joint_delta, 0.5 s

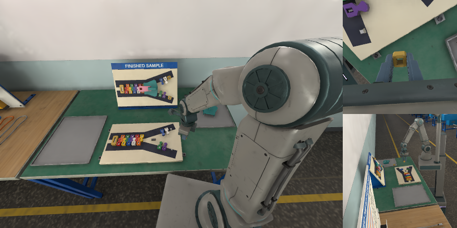R joints -19 11 10 133 -3 35 -46, 364 167 90, 0 0 -100, 98 -20 0, 23. Torso joints 510. Base. Head 12 49. Camera 0 166 669, 65 14 -75, 21 -98 0

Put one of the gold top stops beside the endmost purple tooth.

R403525550542472440592477 B500500500
